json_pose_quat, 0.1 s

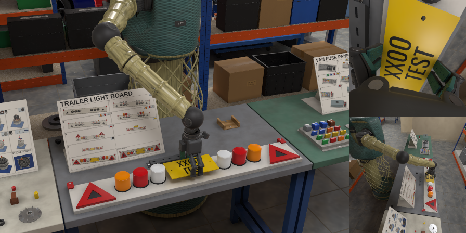R 879 -221 45, -1 0 -100, 100 -2 -1, 109. Base. Camera 2150 -791 1058, -81 32 -49, 36 93 1
{"arm": {"position": [0.879, -0.221, 0.045], "rotation": [0.003, -0.712, -0.702, 0.002], "gripper": 0.109}, "base": [0.000, 0.000, 0.000]}

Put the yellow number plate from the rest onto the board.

{"arm": {"position": [0.879, -0.219, 0.037], "rotation": [0.000, -0.712, -0.702, 0.000], "gripper": 0.098}}
